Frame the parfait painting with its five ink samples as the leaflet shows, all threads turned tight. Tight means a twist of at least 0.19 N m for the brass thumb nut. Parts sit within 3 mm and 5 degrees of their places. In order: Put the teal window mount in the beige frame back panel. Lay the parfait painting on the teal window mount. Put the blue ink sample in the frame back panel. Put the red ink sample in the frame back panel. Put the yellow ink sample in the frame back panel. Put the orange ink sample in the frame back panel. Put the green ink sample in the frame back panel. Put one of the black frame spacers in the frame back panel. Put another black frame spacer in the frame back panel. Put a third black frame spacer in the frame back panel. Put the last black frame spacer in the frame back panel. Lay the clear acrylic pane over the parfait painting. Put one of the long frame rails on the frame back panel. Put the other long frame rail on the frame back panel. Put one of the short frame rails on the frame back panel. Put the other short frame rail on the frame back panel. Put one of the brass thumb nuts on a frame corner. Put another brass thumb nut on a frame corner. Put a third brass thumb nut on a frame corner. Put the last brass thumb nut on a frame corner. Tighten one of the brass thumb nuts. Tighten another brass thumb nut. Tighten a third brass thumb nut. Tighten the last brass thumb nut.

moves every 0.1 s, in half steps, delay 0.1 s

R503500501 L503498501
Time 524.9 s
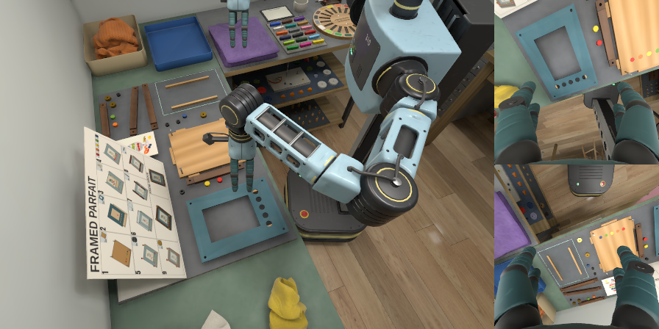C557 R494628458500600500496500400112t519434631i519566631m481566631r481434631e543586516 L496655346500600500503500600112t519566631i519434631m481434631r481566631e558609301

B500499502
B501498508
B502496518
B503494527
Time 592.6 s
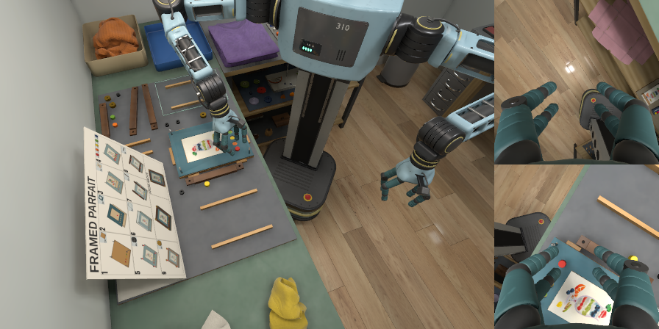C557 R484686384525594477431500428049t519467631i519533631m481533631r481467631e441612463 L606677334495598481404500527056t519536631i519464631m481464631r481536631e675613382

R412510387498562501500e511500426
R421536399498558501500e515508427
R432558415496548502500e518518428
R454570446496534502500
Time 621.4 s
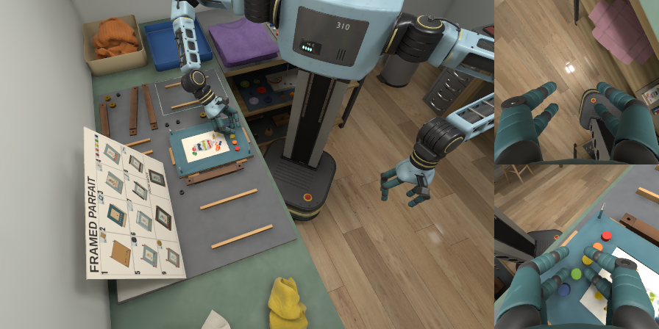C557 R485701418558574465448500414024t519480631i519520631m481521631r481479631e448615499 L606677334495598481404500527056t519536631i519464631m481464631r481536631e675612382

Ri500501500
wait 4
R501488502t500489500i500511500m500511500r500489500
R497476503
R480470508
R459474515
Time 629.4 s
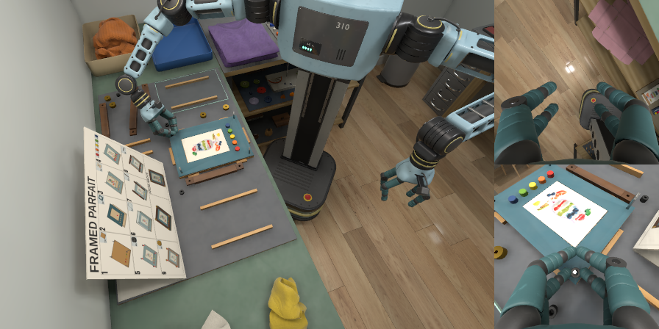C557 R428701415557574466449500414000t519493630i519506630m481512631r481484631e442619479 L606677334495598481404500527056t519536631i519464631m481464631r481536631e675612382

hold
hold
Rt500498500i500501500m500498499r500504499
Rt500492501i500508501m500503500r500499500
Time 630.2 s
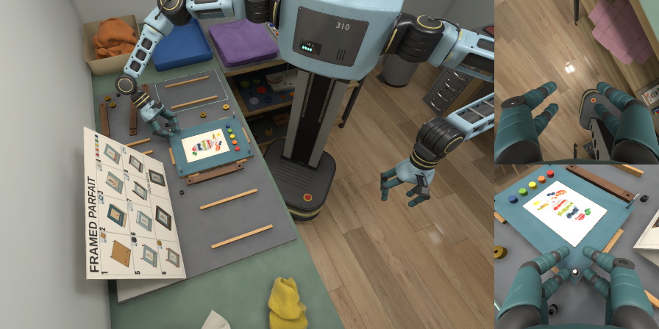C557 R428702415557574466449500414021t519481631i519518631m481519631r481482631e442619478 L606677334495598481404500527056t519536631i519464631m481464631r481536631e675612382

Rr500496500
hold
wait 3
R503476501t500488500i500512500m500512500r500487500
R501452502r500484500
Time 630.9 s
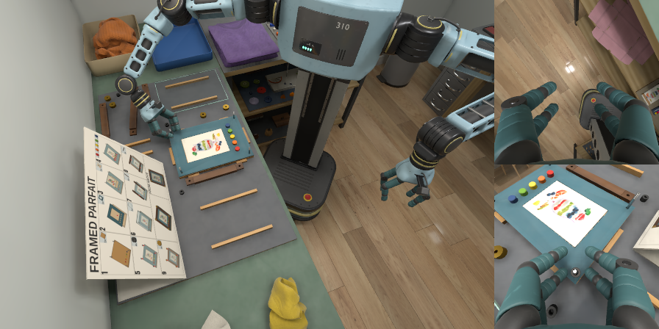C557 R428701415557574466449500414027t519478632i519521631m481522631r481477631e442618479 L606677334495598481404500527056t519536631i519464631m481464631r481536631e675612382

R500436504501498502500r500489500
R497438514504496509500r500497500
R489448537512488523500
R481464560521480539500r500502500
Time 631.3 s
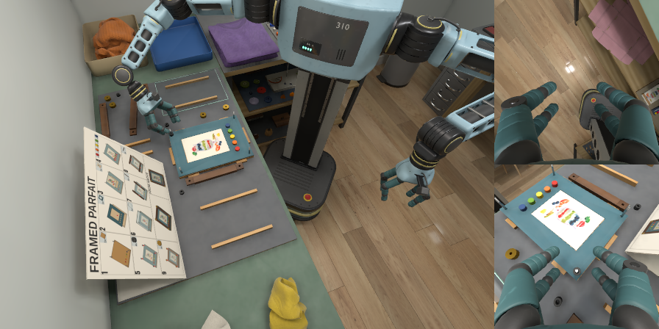C557 R427691417554578469451499413047t519468632i519531631m481532631r481467631e443615486 L606677334495598481404500527056t519536631i519464631m481464631r481536631e675612382

R476500573526476548500
R475534571524476546500
R484556550516484532500
R492556527508490518500
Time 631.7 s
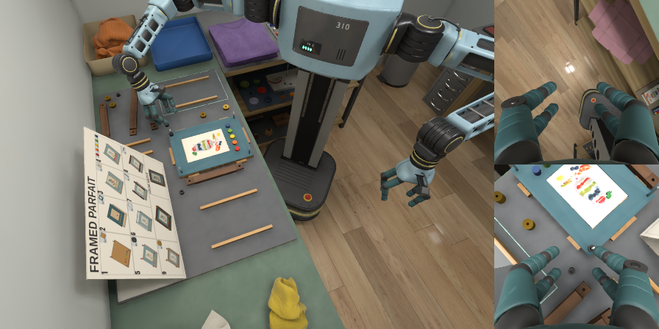C557 R423693428537592485462500408047t519468632i519532631m481532631r481468631e445614492 L606677334495598481404500527056t519536631i519464631m481464631r481536631e675612382

R498538510503496507500
hold
hold
hold
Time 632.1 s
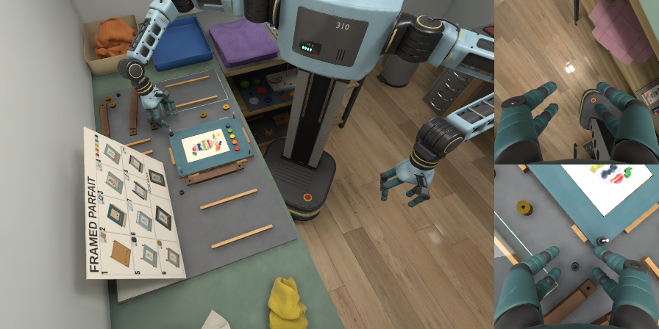C557 R422699430532594488465500406047t519468632i519532631m481532631r481468631e445614492 L606677334495598481404500527056t519536631i519464631m481464631r481536631e675612382

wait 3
R503516503t500506500i500495500m500495500r500505500
R505534507
R505542507i500495500m500495500r500505500
R502536506t500506500i500495500m500495500r500505500
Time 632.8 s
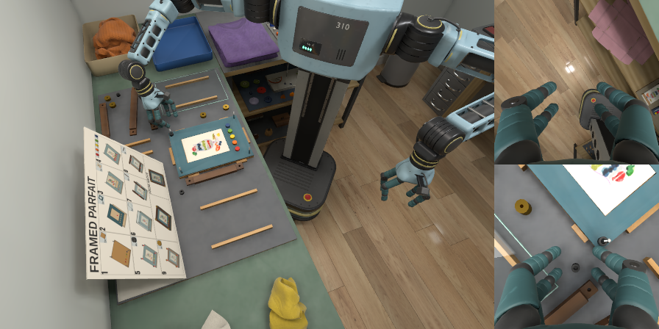C557 R422703430532594488465500406039t519473632i519528631m481529631r481471631e445615491 L606677334495598481404500527056t519536631i519464631m481464631r481536631e675612382

R501522502t500506500i500495500m500494500r500505500
R501512502t500506500i500495500r500505500
Rt500506500i500495500m500494500r500505500
Rt500506500i500495500m500494500r500505500
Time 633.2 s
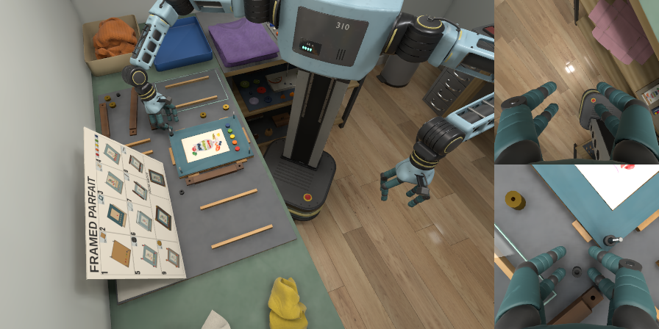C557 R422707430532594488465500406028t519479632i519523631m481524631r481476631e444615490 L606677334495598481404500527056t519536631i519464631m481464631r481536631e675612382

Rt500506500i500495500r500505500
Rt500506500i500495500m500494500r500505500
Rt500506500i500495500m500494500r500505500
Rt500506500i500495500m500494500r500505500
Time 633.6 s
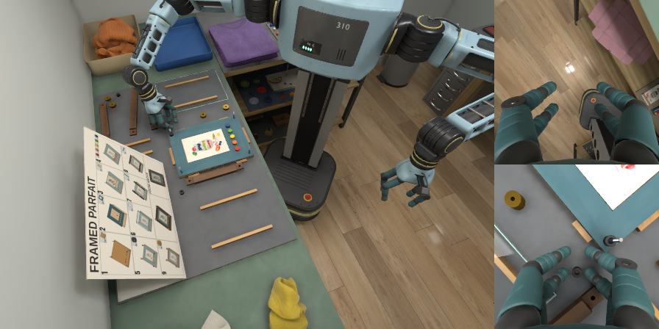C557 R422707430532594487465500406015t519486632i519518631m481519631r481481631e444615490 L606677334495598481404500527056t519536631i519464631m481464631r481536631e675612382

Rt500506500i500495500m500494500r500505500
Rt500506500i500495500m500494500r500505500
Rt500505499i500495500m500494499r500505500
Ri500495500m500498499r500501500
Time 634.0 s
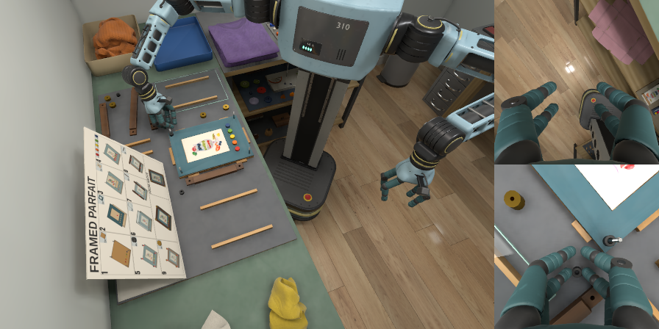C557 R422707430532594487465499406002t519493632i519512631m481516632r481486631e444615490 L606677334495598481404500527056t519536631i519464631m481464631r481536631e675612382

Ri500495500
R501500502t500501500i500495500
R501488502i500498499m500496499r500503499
R503472501t500503499i500495498m500493498r500506498
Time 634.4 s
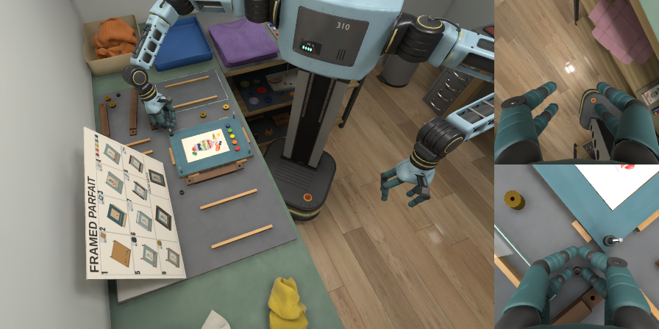C557 R422707430532594487465499406000t519495631i519509632m481516632r481486631e444615490 L606677334495598481404500527056t519536631i519464631m481464631r481536631e675612382

R506450493t500504498i500495497
R510432478500498500500
R520424440500494500500m500494498r500506498
R531428403500492500500
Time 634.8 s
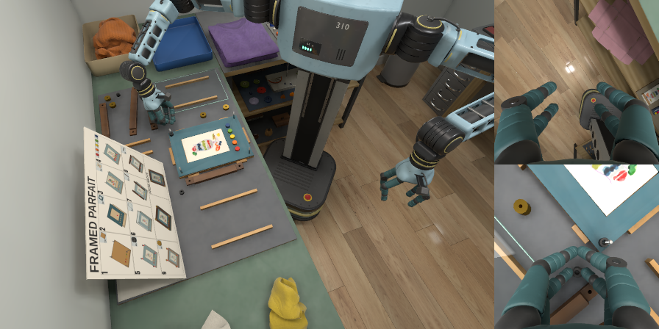C557 R423698428532594488465500406000t519496631i519508631m481514631r481487631e445614492 L606677334495598481404500527056t519536631i519464631m481464631r481536631e675612382

R541446370500488500500
R546466355500488500500e476492391 Le500502500
R547484348500488500500t500502499i500496498
R548492350500488500500
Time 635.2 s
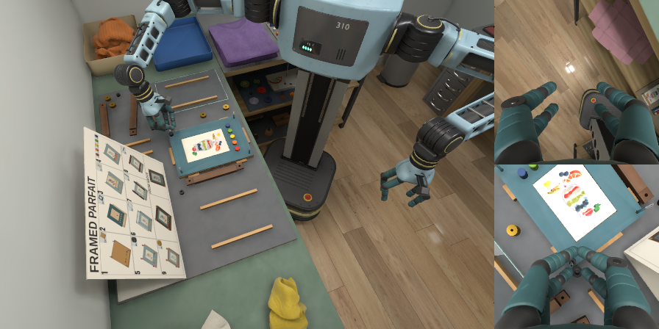C557 R430690407533594490471500404000t519496631i519508631m481514631r481487631e441613475 L606677334495598481404500527056t519536631i519464631m481464631r481536631e675612382

R548498355500488500500
R546504362498488501500
R540510384498490501500
R530514412498492501500
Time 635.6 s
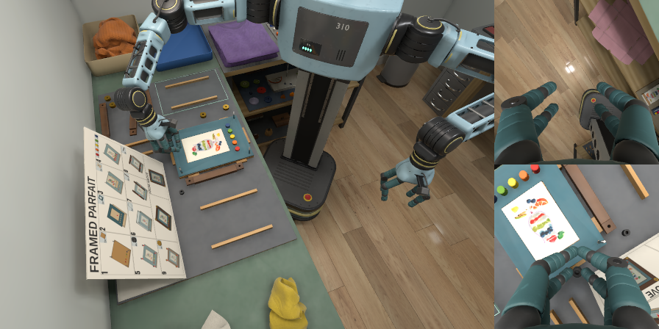C557 R438690382533594493478501402000t519496631i519508631m481514631r481487631e443614453 L606677334495598481404500527056t519536631i519464631m481464631r481536631e675612382

R518512449t500502499
hold
Ri500497498
hold
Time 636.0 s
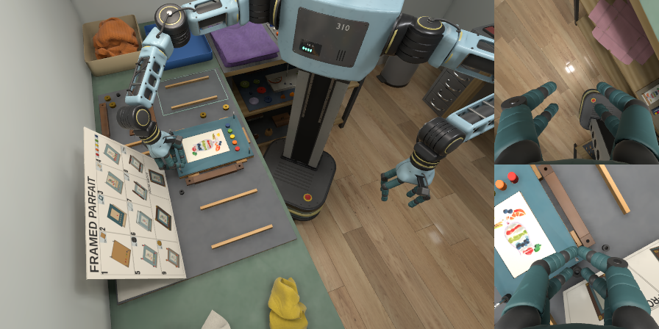C557 R441691373534594494481501402000t519495631i519508631m481514631r481487631e445616446 L606677334495598481404500527056t519536631i519464631m481464631r481536631e675612383

hold
R501500502
hold
hold
hold
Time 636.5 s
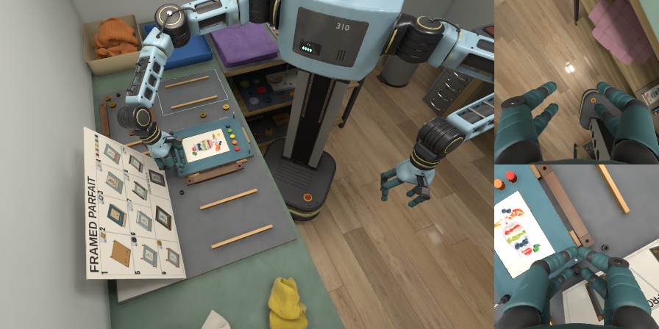C557 R441692373533594494481500402000t519496631i519509630m481514631r481487631e445616446 L606677334495598481404500527056t519536631i519464631m481464631r481536631e675612383

R512500502
R523500499e500490496
R527502497i500496499e501490497
R523502497e501498497
R513504501e500506496
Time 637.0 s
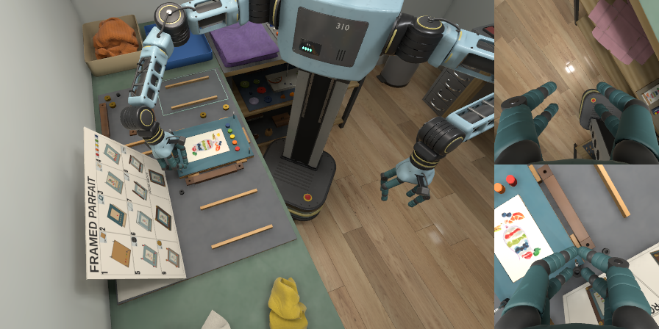C557 R443692373533594494481500402000t519496631i519509630m481514631r481487631e445615446 L606677334495598481404500527056t519536631i519464631m481464631r481536631e675612383

R507506501e502502499
R502508504
R501512502
R501522502
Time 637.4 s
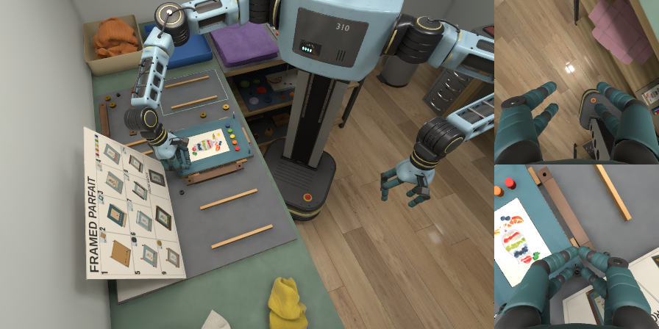C557 R445693372533594494481500402000t519496631i519509631m481514631r481487631e445615446 L606677334495598481404500527056t519536631i519464631m481464631r481536631e675613383

R501532502
R501540502
R501540502
R501532502
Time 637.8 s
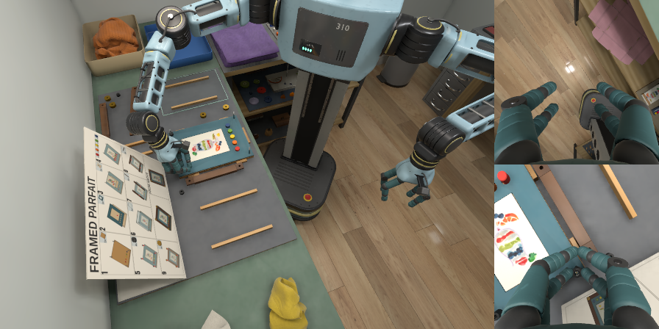C557 R445699372534594494481500402000t519496631i519509631m481514631r481487631e446618444 L606677334495598481404500527056t519536631i519464631m481464631r481536631e675613383

R501518502
R501508502
hold
hold
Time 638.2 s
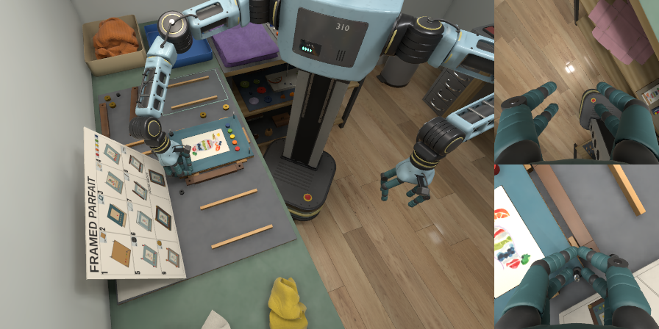C557 R445702372534594494481500402000t519496631i519509631m481514631r481487631e447620443 L606677334495598481404500527056t519536631i519464631m481464631r481536631e675613383

hold
Rt500501499
Rt500497500i500500499m500497499r500503499
Rt500489500i500507500m500502499r500497499
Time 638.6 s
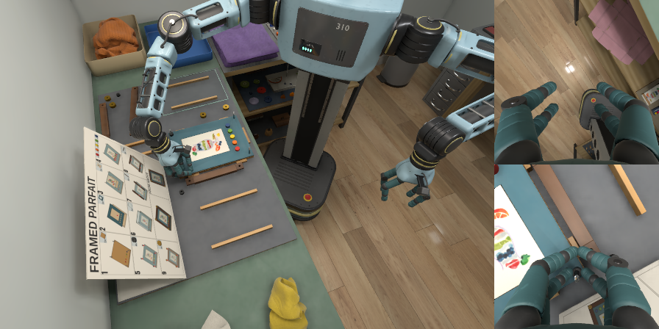C557 R445702372533594494481500402000t519495630i519509631m481514631r481487631e447620443 L606677334495598481404500527056t519536631i519464631m481464631r481536631e675613383

Rt500485501i500512501m500505500r500494500
Rt500487501m500506500r500494500
Rr500495500
Rt500497500m500502500
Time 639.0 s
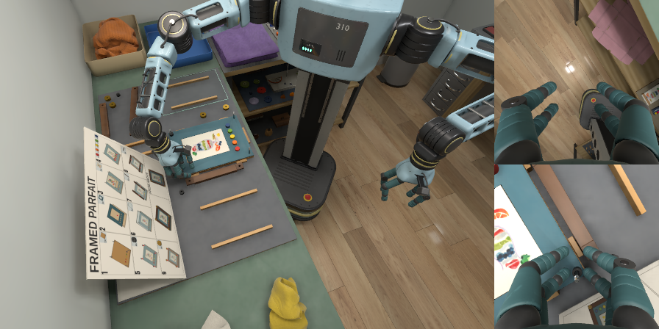C557 R445702372533594494481500402023t519480632i519519631m481520631r481481631e447620443 L606677334495598481404500527056t519536631i519464631m481464631r481536631e675613383

Rt500500499i500501500r500499500
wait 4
R501476502t500488501i500512500m500512500r500488500
R501452502500502500500
R498436496498512496500
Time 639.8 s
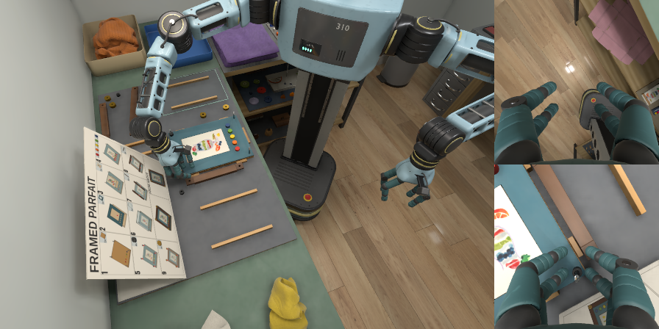C557 R445701372533594494481500402033t519475631i519524632m481524631r481476631e446618444 L606677334495598481404500527056t519536631i519464631m481464631r481536631e675613383

R500436489497526493500
R497448477495550487500
R497460467493572483500e492488527
R495472461490586482500e491488530
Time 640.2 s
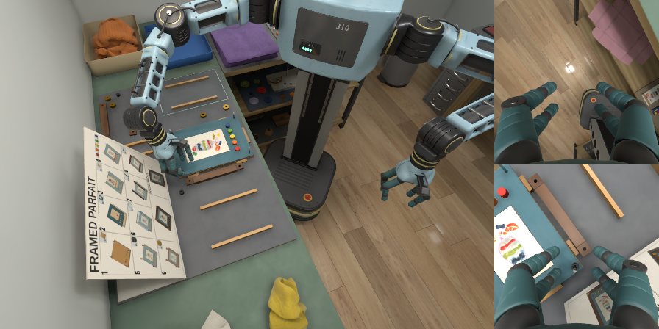C557 R445691370536592485463500407047t519468632i519532631m481532631r481468631e444616449 L606677334495598481404500527056t519536631i519464631m481464631r481536631e675613383

R495480461486592482500e489488537
R494490464482594484500
R494496464479596485500
R494502466478596490500
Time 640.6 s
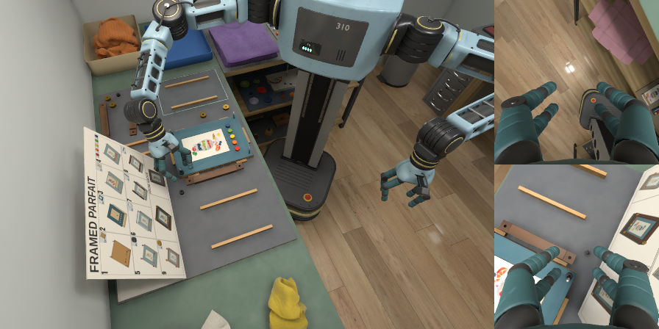C557 R444688362530587460420500440047t519468632i519532631m481532631r481468631e442614455 L606677334495598481404500527056t519536631i519464631m481464631r481536631e675612382

R495508467477594492500
R498518470477586497500
R502528473478578498500e502498488 Le499502498
R505536476480564500500e505526485
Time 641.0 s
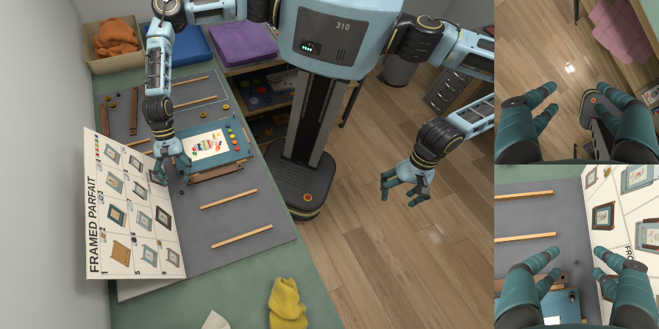C557 R442690356505580440401499490047t519468632i519532631m481532631r481468631e442611457 L606677334495598481404500527056t519536631i519464631m481464631r481536631e675612382

R506546482485548500500e505546485
R502544490489532500500e505544487
R500532496
R500514500496506502500
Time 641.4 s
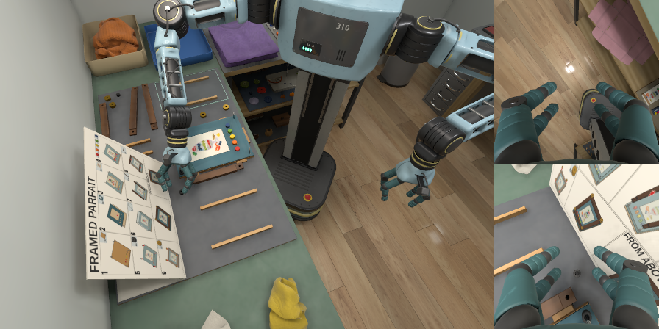C557 R442697353489575435402500517047t519468632i519532631m481532631r481468631e443618455 L606677334495598481404500527056t519536631i519464631m481464631r481536631e675613383

hold
hold
hold
hold
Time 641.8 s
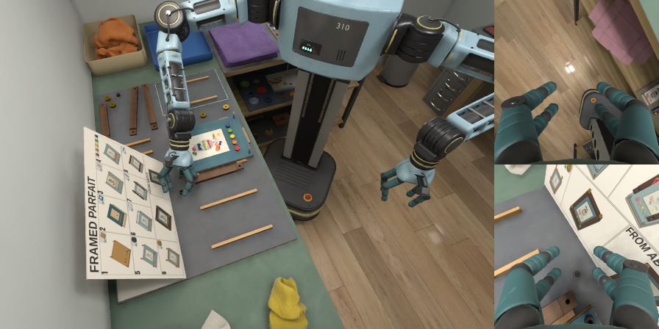C557 R442698352488574434402500519047t519468632i519532631m481532631r481468631e443619455 L606677334495598481404500527056t519536631i519464631m481464631r481536631e675612383

hold
R500518504t500506500i500494500m500495500r500505500
R500534506
R500542506t500506500m500495500r500505500
R500536504t500506500i500494500m500495500r500505500
R502524504t500506500i500494500m500495500r500505500
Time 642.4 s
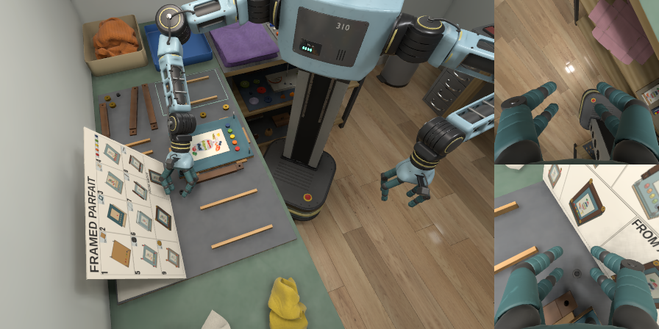C557 R442703353488574434402500519036t519474632i519527632m481528631r481472631e444622454 L606677334495598481404500527056t519536631i519464631m481464631r481536631e675612382

R502514504t500506500i500494500m500495500r500505500
Rt500506500i500494500m500494500r500505500
Rt500506500i500494500m500494500r500505500
Rt500506500i500494500r500505500
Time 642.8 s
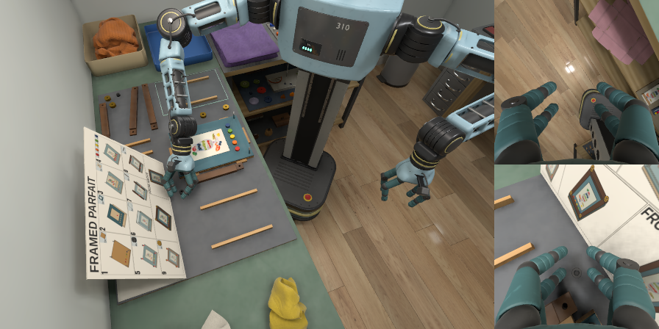C557 R442705353488574434402500519024t519481632i519521632m481524631r481477631e444623454 L606677334495598481404500527056t519536631i519464631m481464631r481536631e675612382

Rt500506500i500494500m500494500r500505500
Rt500506500i500494500m500494500r500505500
Rt500506500i500494500m500494500r500506500
Rt500506500i500494500m500493500r500506500
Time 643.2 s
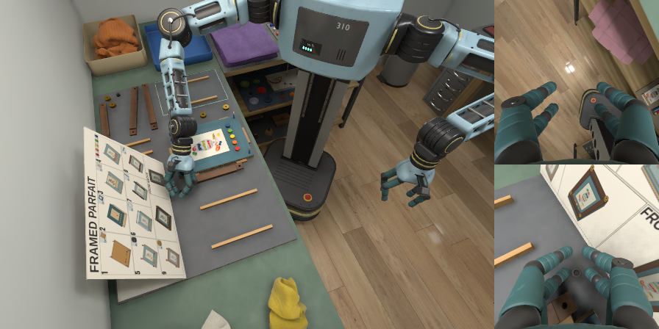C557 R442705353487574434402500519008t519489632i519514632m481519632r481482631e444623454 L606677334495598481404500527056t519536631i519464631m481464631r481536631e675612382

Rt500506500i500494500r500506500
Ri500494499m500493499r500506499
Rt500502499i500498499m500496498r500502499
Rt500504497i500494497m500490496r500507497
